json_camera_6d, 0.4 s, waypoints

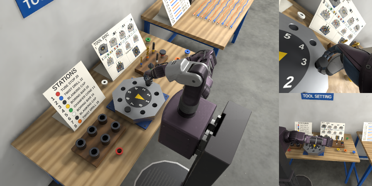R 57 -76 1482, -1 61 79, -53 -67 51, 32, tips 13 16 104, 20 61 106, 5 61 106, -8 35 47, -18 35 42. Base. Camera 1997, 1 -61 -79
{"arm": {"position": [0.057, -0.076, 1.482], "rotation": [-0.845, 0.419, -0.333, -0.535, -0.670, 0.515], "gripper": 0.032, "thumb": [0.013, 0.016, 0.104], "index": [0.020, 0.061, 0.106], "middle": [0.005, 0.061, 0.106], "ring": [-0.008, 0.035, 0.047], "little": [-0.018, 0.035, 0.042]}, "base": [0.000, 0.000, 0.000]}

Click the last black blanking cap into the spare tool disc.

{"arm": {"position": [0.057, -0.069, 1.491], "rotation": [-0.845, 0.419, -0.332, -0.534, -0.670, 0.515], "gripper": 0.017, "thumb": [0.015, 0.041, 0.097], "index": [0.018, 0.047, 0.102], "middle": [0.005, 0.047, 0.101], "ring": [-0.008, 0.035, 0.047], "little": [-0.018, 0.035, 0.043]}, "base": [0.000, 0.000, 0.000]}
